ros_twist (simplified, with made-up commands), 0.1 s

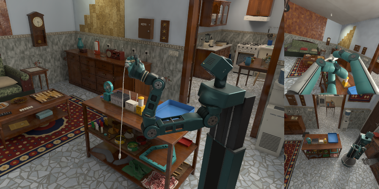R 454 -296 765, 7 -97 25, -96 -13 -25, 20, tips 0 30 107, 11 6 149, -11 6 150. Base. Camera 910 741 1040, -44 -81 -39, -89 46 3

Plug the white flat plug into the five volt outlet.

twist: {linear: {x: 0.000, y: 0.000, z: 0.000}, angular: {x: 0.00, y: 0.00, z: 0.00}}
gripper: {position: 0.023}
thumb: {thumb_x: 0.000, thumb_y: 0.000, thumb_z: 0.000}
index: {index_x: 0.000, index_y: 0.000, index_z: 0.000}
middle: {middle_x: 0.000, middle_y: 0.000, middle_z: 0.000}
cmd_vel: {linear: {x: 0.020, y: 0.000}, angular: {z: -0.01}}
